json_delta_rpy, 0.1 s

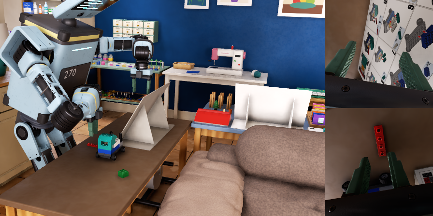R 223 -49 74, 2 0 -100, 4 100 0, 29. L 350 250 237, 0 0 -100, 100 1 0, 70. Base. Camera 1010 -1412 655, -29 92 -28, 95 32 4

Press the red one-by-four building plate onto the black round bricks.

{"right": {"position": {"x": -1.4, "y": -0.4, "z": -9.5}, "rotation": {"roll": -0.1, "pitch": 0.1, "yaw": -0.9}}}
